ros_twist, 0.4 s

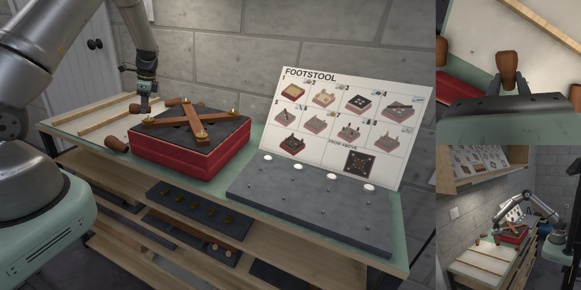R 564 194 81, -10 14 -98, 82 58 0, 32. Base. Camera -92 -505 457, 75 42 -51, 49 -87 2

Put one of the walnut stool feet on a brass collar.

twist: {linear: {x: -0.039, y: -0.117, z: 0.190}, angular: {x: -0.45, y: -0.29, z: -0.19}}
gripper: {position: 0.022}
cmd_vel: {linear: {x: 0.000, y: 0.000}, angular: {z: 0.000}}
